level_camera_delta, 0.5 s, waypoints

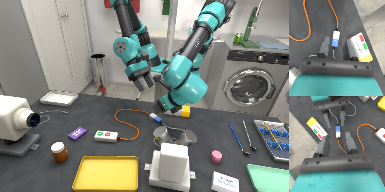R 17 347 632, 50 71 -49, -70 0 -71, 46. L 78 415 577, -44 76 48, 73 -1 68, 39. Camera 503, 1 53 85, 100 -2 0

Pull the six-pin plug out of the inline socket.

R500500500 L496565505494502495501
